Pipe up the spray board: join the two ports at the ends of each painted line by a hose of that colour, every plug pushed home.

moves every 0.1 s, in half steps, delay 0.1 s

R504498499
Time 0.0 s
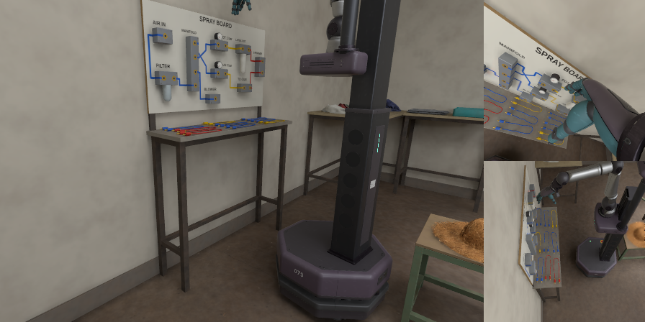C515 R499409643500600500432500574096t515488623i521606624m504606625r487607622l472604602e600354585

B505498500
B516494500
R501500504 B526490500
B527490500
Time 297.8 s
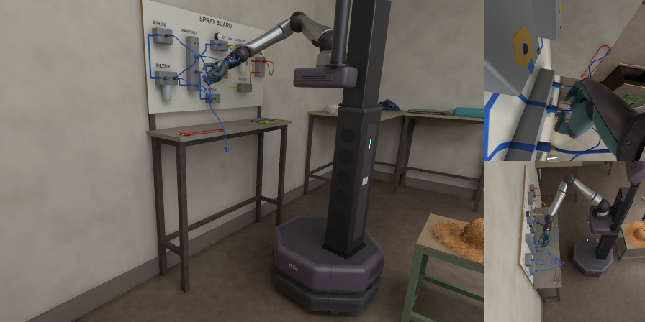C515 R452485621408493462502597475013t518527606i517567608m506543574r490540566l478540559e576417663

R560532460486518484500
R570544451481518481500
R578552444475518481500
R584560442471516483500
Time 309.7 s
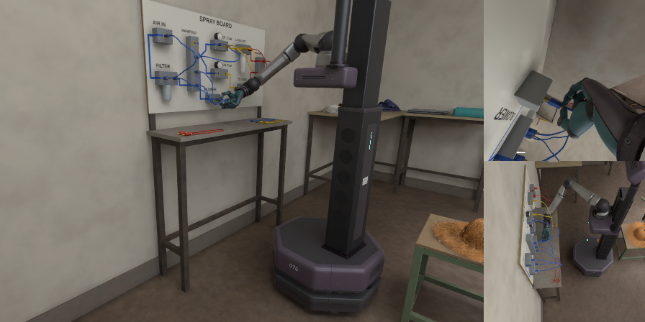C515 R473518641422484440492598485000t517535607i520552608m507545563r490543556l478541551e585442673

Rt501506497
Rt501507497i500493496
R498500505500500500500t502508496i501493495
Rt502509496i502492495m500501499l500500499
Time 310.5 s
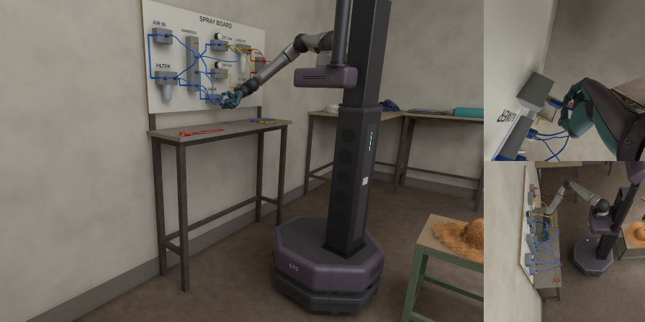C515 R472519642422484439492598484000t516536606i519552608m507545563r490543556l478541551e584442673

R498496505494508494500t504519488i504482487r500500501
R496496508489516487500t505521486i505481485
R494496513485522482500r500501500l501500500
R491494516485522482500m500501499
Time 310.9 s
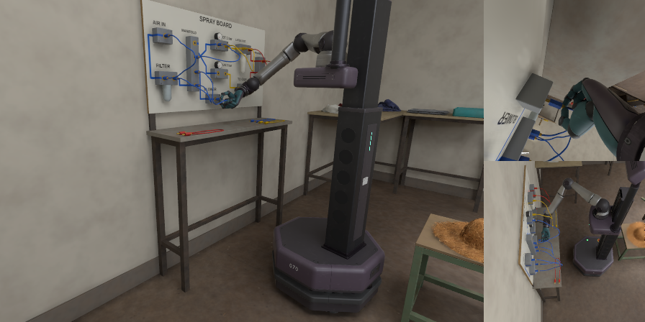C515 R472518642420485442495598482000t516537606i519551607m507544563r490543557l478541552e584441673

R491494516489516487500
R489494518r500500499
R486494522
R485494524
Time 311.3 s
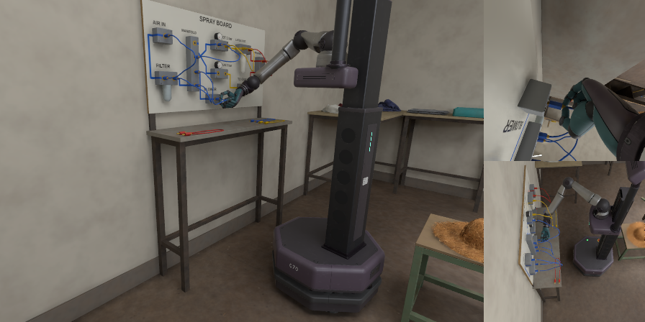C515 R471518644414488450501597475000t515538605i519552607m507545562r490543556l478542551e583438672

R484494527
R483494529
hold
R488496525
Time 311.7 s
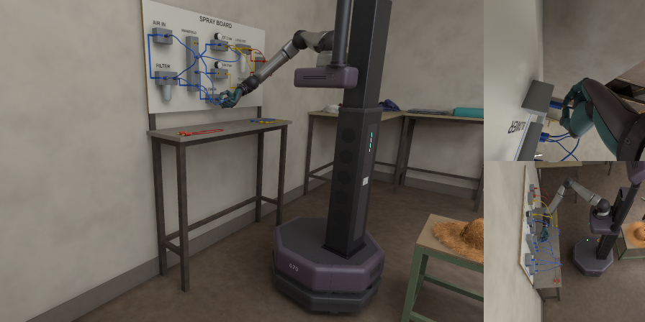C515 R470518644414488451501597475000t514538605i519552607m507545562r490543556l478541551e582438672

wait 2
R489496523t506519488
R493496511t506516490i504483488m500499501r500500501
R498498501500500500500t505506496i502495495m500501504r500498504l501499503
R499498498t504495501i499508500m500499509r500498507l501497505
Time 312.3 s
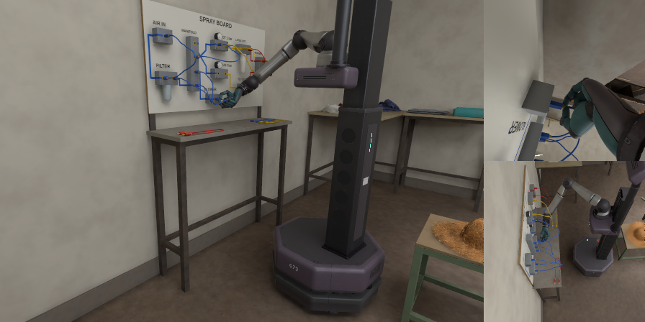C515 R470518645414488451501597475000t514539605i519552607m507545563r490543556l478541551e582438672

Rt503491502i498512500m500499509r500498508l500499505
R503500501t503490503i498512501m499499507l500499503
R507500502t503491502i498506500r500499503l500500502
R513500506t502496501m500500502l500500502
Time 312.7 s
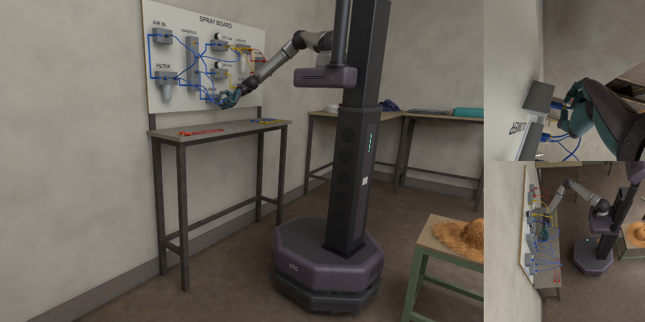C515 R470518645414488451501597474008t517531606i518564607m506544573r490540565l478539557e582438672

R520500510t500501500i500499500r500500501
R532502514l500500502
R542502513
R550498504
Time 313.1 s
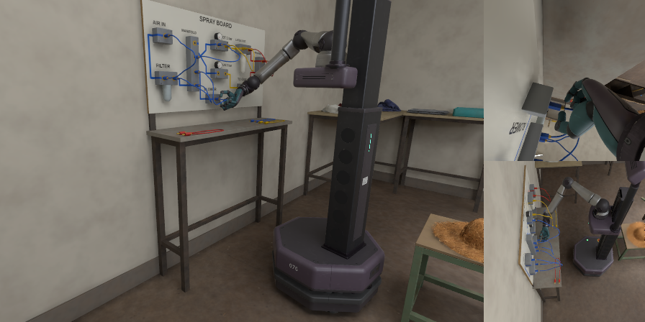C515 R472518646414488451501597474011t518528607i518565607m506544574r490540566l478539559e584438672

R554492490
R558478472
R563462457
R571446442e574452494
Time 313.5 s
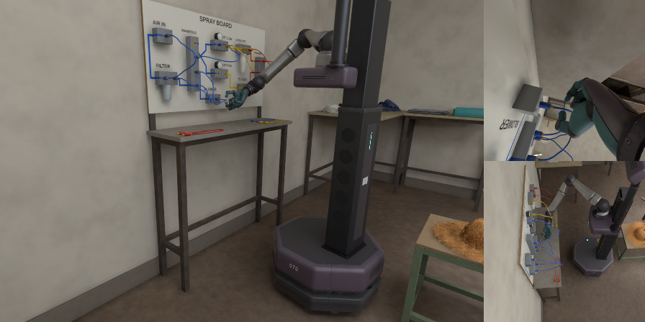C515 R480518646414488451501597474010t518529607i518565608m506544574r490540566l478539560e590435673

R578436433e578446488
R581432428
R582430425
R582428423
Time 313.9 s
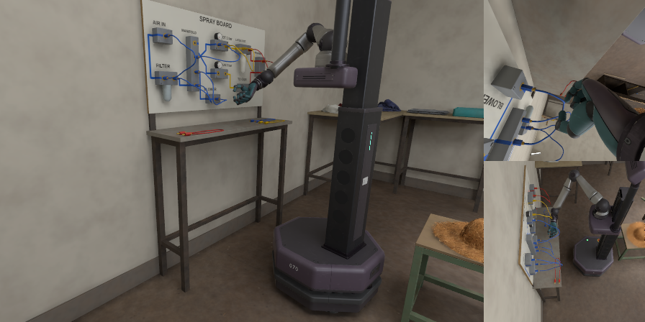C515 R490510638414488451501597474010t518529607i518565608m506544574r490540566l478539560e602427671

R582428423
R576434427
R570440434
R558452446
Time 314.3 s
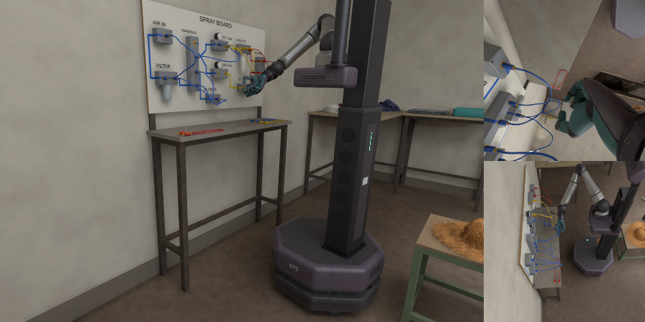C515 R504498625414488451501597475010t518529607i518565608m506544574r490540566l478539560e614417666

R545462459
R529476473
hold
hold
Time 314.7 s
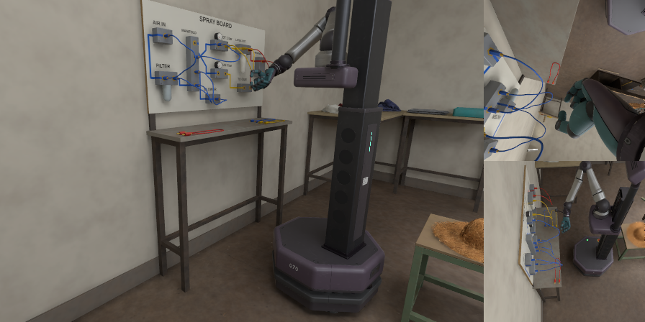C515 R511492618414488451501597474010t518529607i518565608m506544574r490540566l478539560e622411661

hold
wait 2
R503502501503500501500
R502510506506498500500
R503526516514498497500e495506504
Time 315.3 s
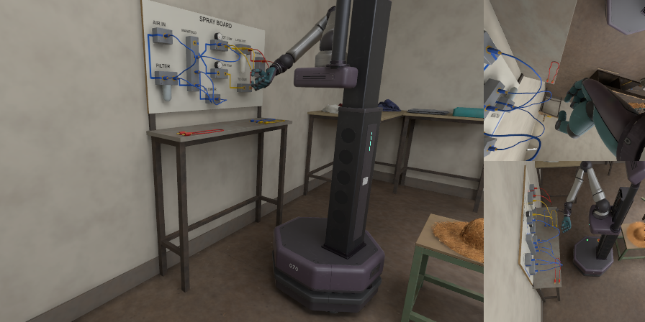C515 R513491617414488451501597475010t518529607i518565608m506544574r490540566l478539560e623410661

R503544528524496496500e487506506
R505562545534496495500e482508508
R507578559544492493500e472506512
R511592575554490490500e464504512
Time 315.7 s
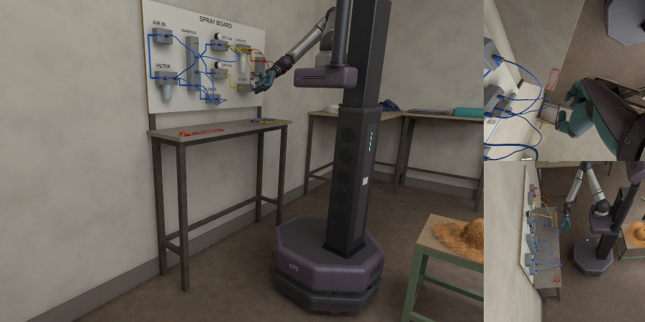C515 R513497621415494448503599485010t518529607i518565608m506544574r490540566l478539560e621411662

R514602590562486489500e458504512
R517608606571484490500e451504512
R522610619579480490500e447506512
R523606629585474490500
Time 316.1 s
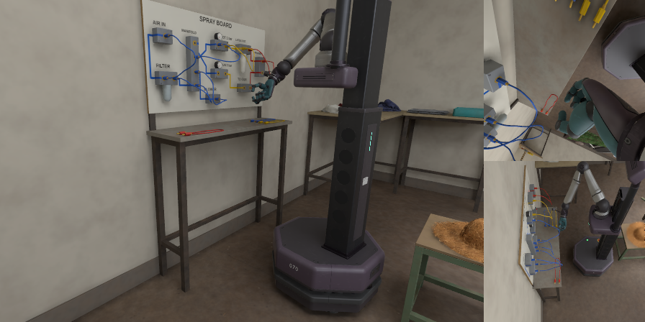C515 R515513634418515444507598516010t518529607i518565608m506544574r490540566l478539560e616413664

R524598638588468493500
R521588641591462494500
R521576641592456496500e430508507
R516562634592450496500e427506504
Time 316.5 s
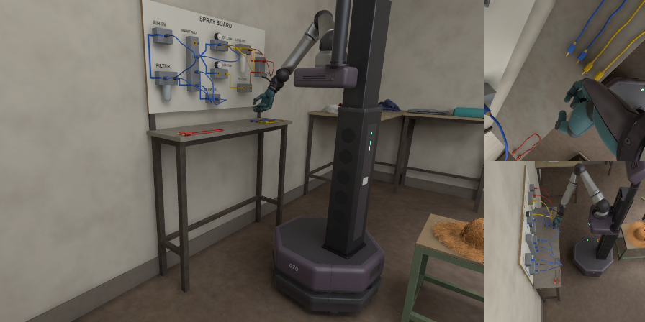C515 R519530655428544446504581559010t518529607i518565608m506544574r490540566l478539560e607414666

R511548623588444497500e427506502
R506536610582438499500e426506500
R505526594576434499500e427506498
R503518575567432498500e428506495
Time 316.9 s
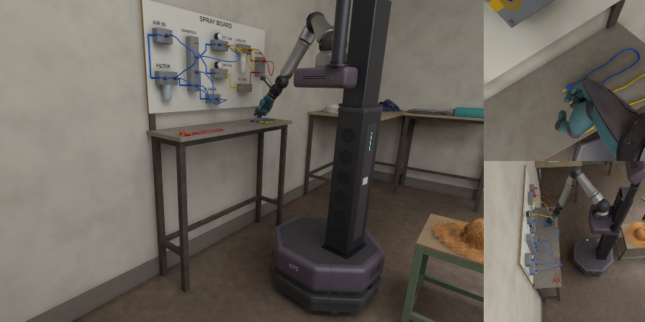C515 R521541676444569454483544588010t518529607i518565608m506544574r490540566l478539560e597416667

R501514559561432498500e432506494
R502510544552434497500e440506493
R502510531543436496500e447508495
R505508520534442495500e456508494
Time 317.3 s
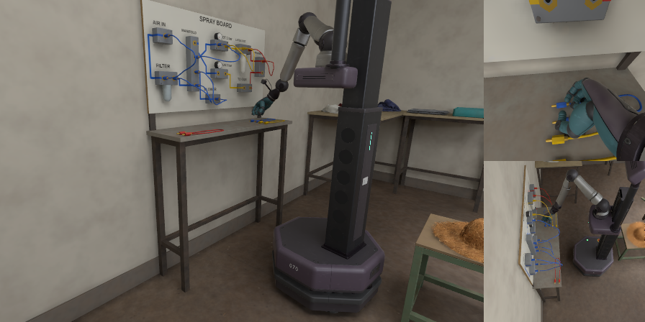C515 R522544687459584463451514586010t518529607i518565608m506544574r490540566l478539560e587417666

R506508513528450495500e462506494
R507506508521460495500e471506495
R506504504516470497500e480504496
R505502502510480499500
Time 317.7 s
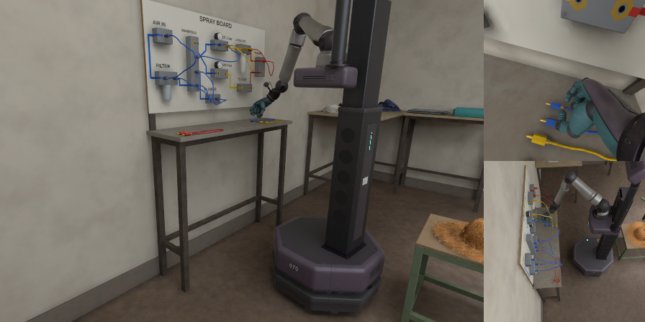C515 R523546690472590468428502569010t518529607i518565608m506544574r490540566l478539560e581418665

hold
hold
hold
hold
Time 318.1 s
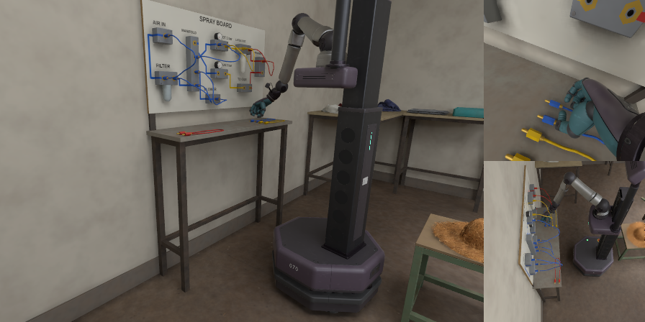C515 R524546691475592470422500563010t518529607i518565608m506544574r490540566l478539560e580418665

R491510503500498500500
R480520511
R472530516501496497500
R470530519501496497500
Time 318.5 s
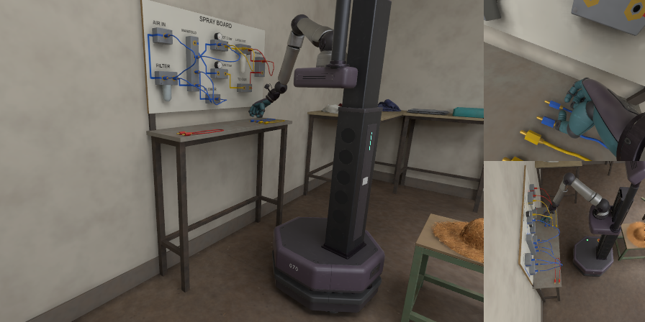C515 R522548692476592469422500562010t518529607i518565608m506544574r490540566l478539560e579420665

R480526511
R492518503
R504512494
R510508492
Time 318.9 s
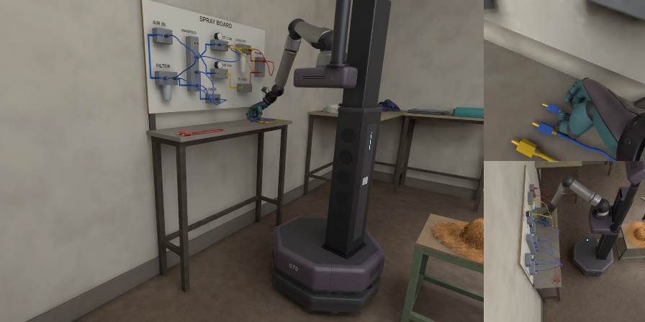C515 R519552693477592469421501561010t518529607i518565608m506544574r490540566l478539560e575425666

R513508489
R513506489
R511506490
R509508490
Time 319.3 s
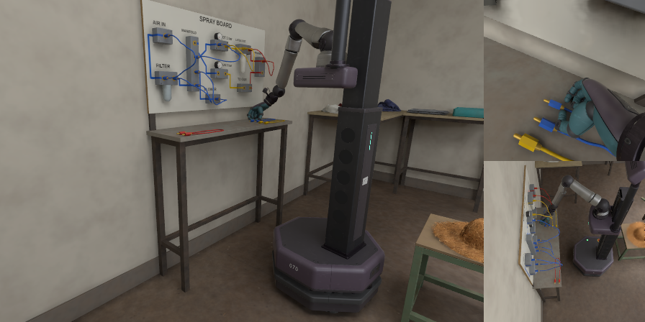C515 R521553692477592469421501561009t518530607i518565608m506544574r490540566l478539560e576425667

R506510494t499499499
R502510495
R501510497t499498500
R499508498
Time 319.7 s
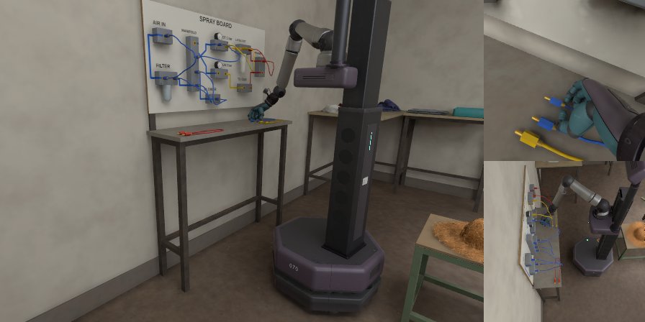C515 R521554692477592469421501561009t518530606i518565607m506544574r490540566l478539560e577426667

hold
hold
Rt499504501i500496501
hold
Ri500496501
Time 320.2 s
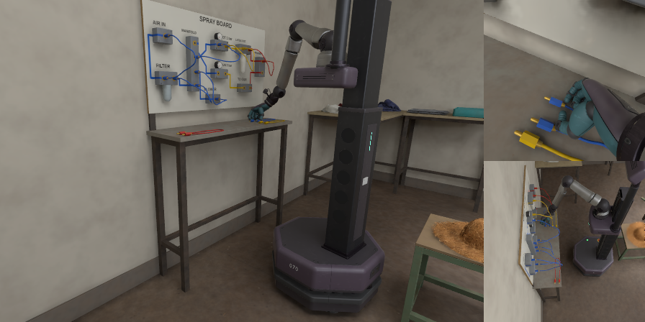C515 R521554692477592469421501561009t518529606i518563607m506544574r490540566l478539560e576426667

Rt499504500i500495500
Ri500495500
Ri501495500
Rt499497501i500496501
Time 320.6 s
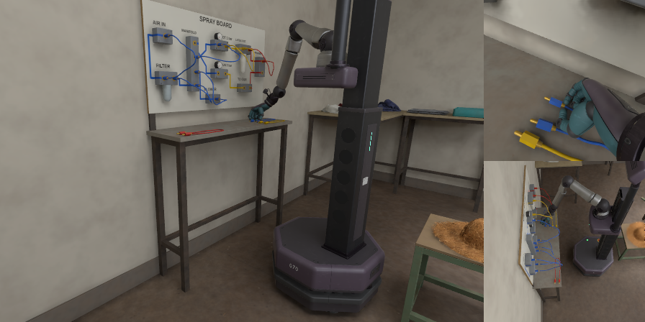C515 R521554692477592469421501561002t518533606i518558607m506544574r490540566l478539560e577426667

R501506497i500496501
Ri500496501
Rt500499500i500499500
Rt500503499i500498498m500500499r500500499l501500499
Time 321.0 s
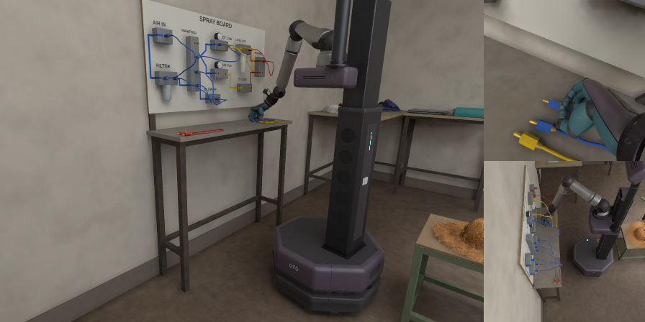C515 R521554692477592470421500561001t518532606i519553608m507544574r490540566l478539560e577426667

Rt500507498i501495497m500500497r500500497l501500497
Rt500509497i501493496
R501498497t500508497i501492496m500500497r500500497l501500497
R501490497t500508497m500500497r500500497l501500498
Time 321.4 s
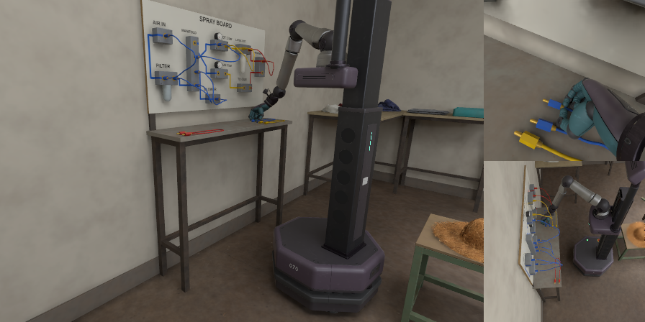C515 R521555692477592469421500561000t518535605i519552607m507544572r490540564l479539558e577426667

R501480497m500500497r500500497l501500498
R501468497i500492496m500500497r500500497l500500498
R501460497t500505498i499495498m500500497r500500497l500500498
R502456499t501504498m500500497l500500498
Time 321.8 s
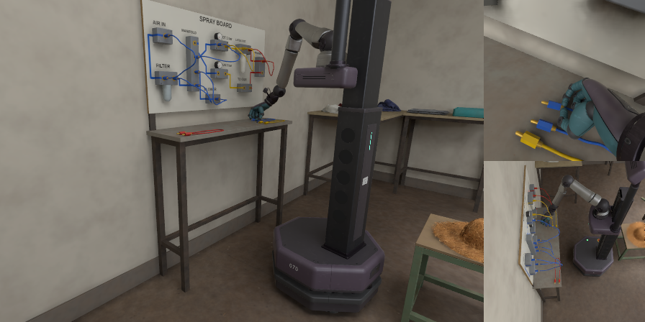C515 R521553692477592469421501561000t517535606i521552607m507544568r490540560l479539555e577424667

R499466498m500500497r500501498l500501498
Rm500500497
Rm500501498l500501499
R502496499r499501499l500501499
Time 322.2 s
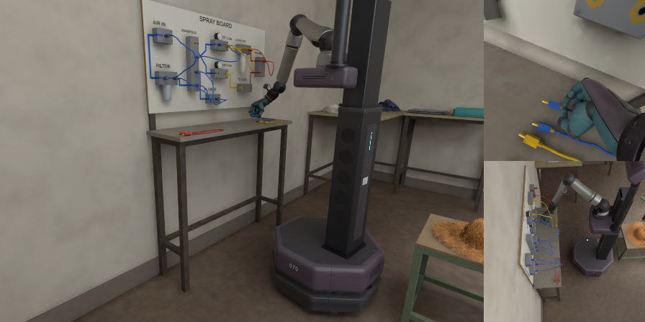C515 R521547692477592469421501561000t517535606i519552608m507544564r491541558l479540552e577420665

hold
hold
R490496482501502502500r500502500
R477492464501506502500
R461488437500510500500
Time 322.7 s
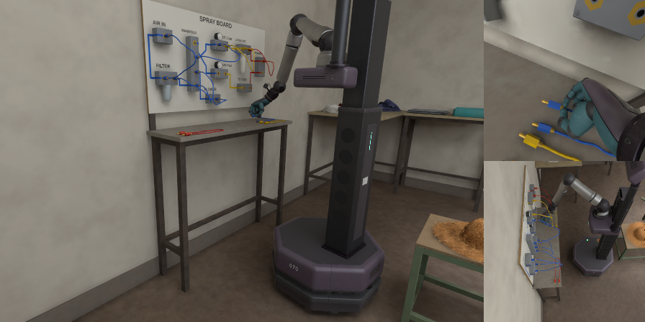C515 R521547691477592469421500561000t517535606i519552608m507545563r490542557l478541551e577419665

R450486416500516500500
R438486394500518500500
R432486382500518500500
R429486374499520498500
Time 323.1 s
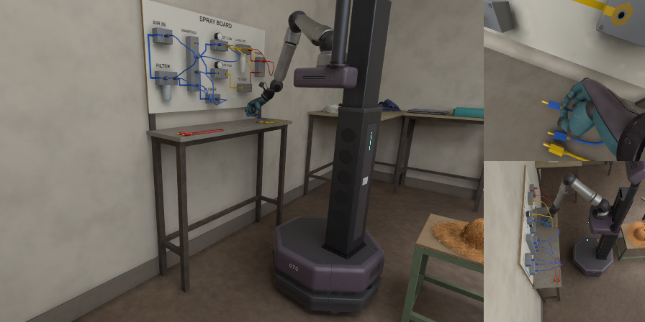C515 R514545680474592471425500567000t517535606i519552608m507545563r490543557l478541551e573416661

R433488373499520498500
R441490378501520497500
R452490390502520499500
R462492409502516499500
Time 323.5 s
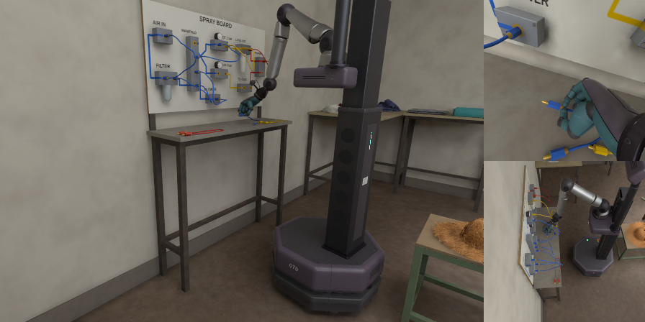C515 R502543661472592473432501574000t517535606i519552608m507545563r490543557l478541551e555411648

R473494429500514500500e437492427
R484496455
hold
hold
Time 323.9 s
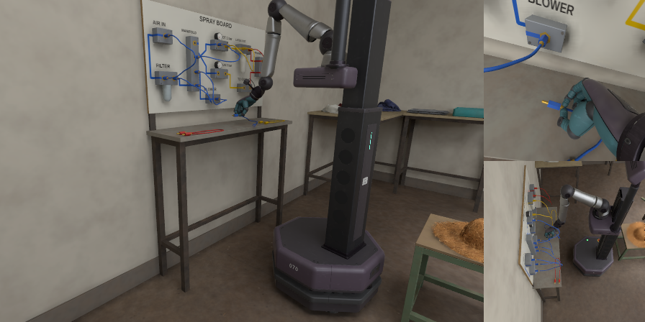C515 R497542648470592476438500579000t517535606i519552608m507545563r490543557l478541551e544409636

hold
hold
hold
hold
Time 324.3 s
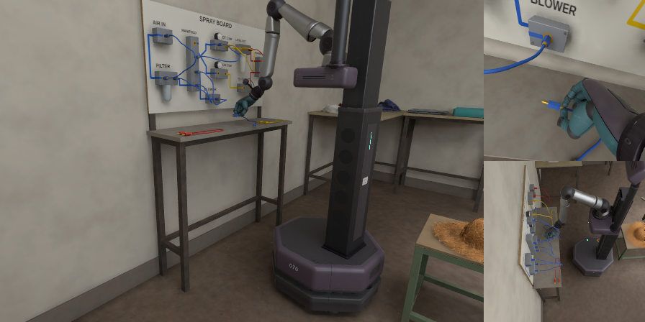C515 R497542647470592476439501579000t517535606i519552608m507545563r490543557l478541551e543409635

hold
hold
hold
hold
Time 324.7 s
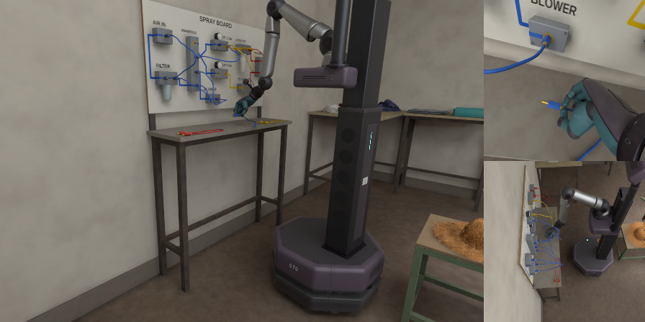C515 R497542647470592476439501579000t517535606i519552608m507545563r490543557l478541551e543409635

hold
hold
hold
hold
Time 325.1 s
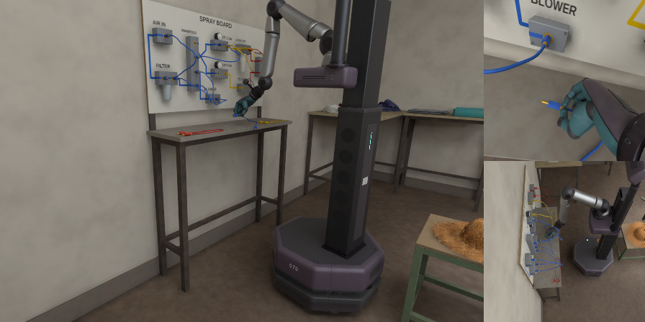C515 R497542647470592476439501579000t517535606i519552608m507545563r490543557l478541551e543409635

R504492486494502500500
R504486469483506500500
R506480449470510500500
R509474434461514498500
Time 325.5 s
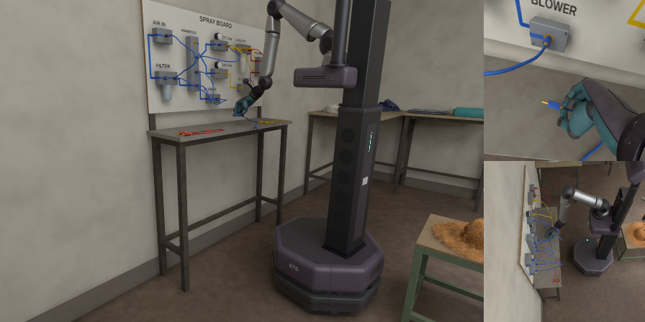C515 R497542646470592475439502579000t517535606i519552608m507545563r490543557l478541551e544408635

R511468420455516499500
R512462411451518498500
R512454407448518497500
R515446408448518497500t501505498
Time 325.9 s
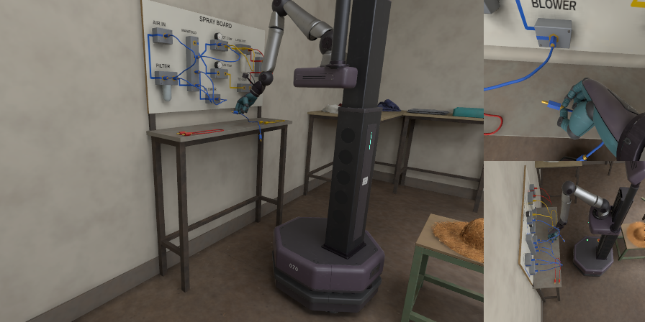C515 R498537633468584457447521582000t517535606i519552608m507545563r490543557l478541551e550403638

R516438412448518497500r500500499
R521430419449518499500t501506498i501494497
R523422431449518499500t501506497
R526414440449518499500t501507497i502493496
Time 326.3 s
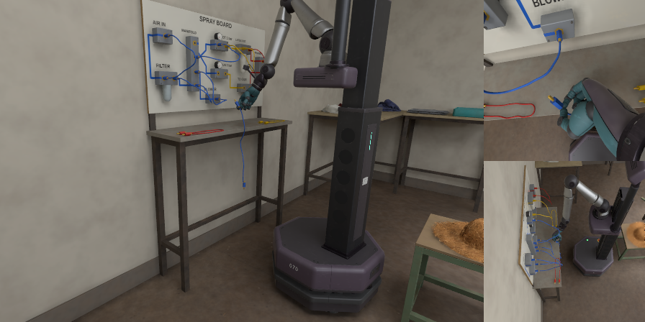C515 R500528619464570439456545578000t517536606i519551608m507545563r490543557l478541551e562399643

R529406454449516499500t501508496
R532402464449516499500t501509496i501492495l500500501
R533398478447516499500
R534396488447516499500t502510495i500491494
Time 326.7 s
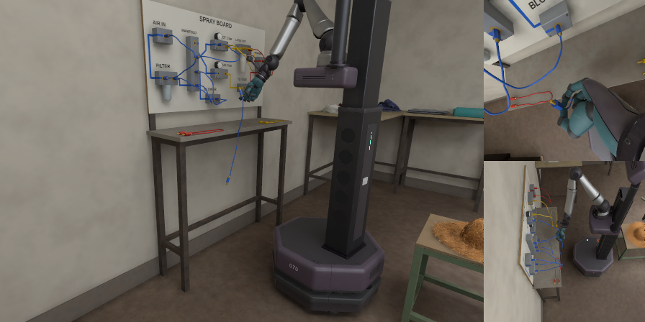C515 R503513610458552426464565566000t517536606i522551608m507545563r490543556l478541551e581396650

R533394497447518499500i500490494l500501500
R534394501449518499500
R533396503449518499500
R534396505449516499500e634536503
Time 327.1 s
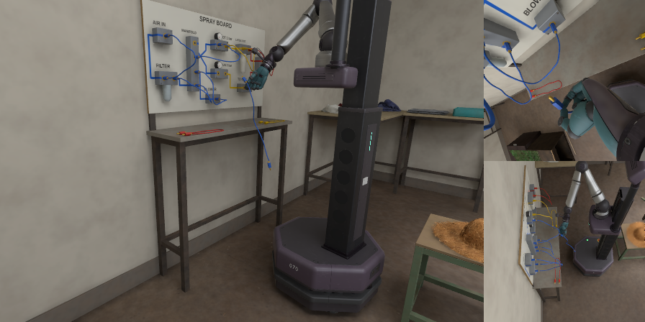C515 R508497608450531419470582549000t517536607i519550608m507545563r490543556l478542551e605399656

R534396505447516499500t502511494i502490493m500500499l501500499
R534396507447516499500
R536396507449518499500
R536402507449518499500
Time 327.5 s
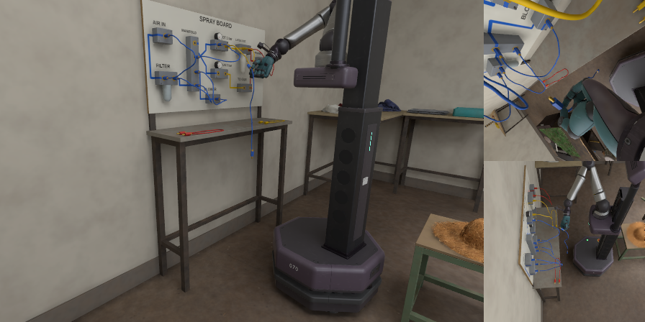C515 R513480609443509418475593527000t517536607i520550608m507545563r490543556l478542551e625404655

R535430509449518499500
R532470512447518499500
R519520512447518499500
R506562511447518499500e522626558
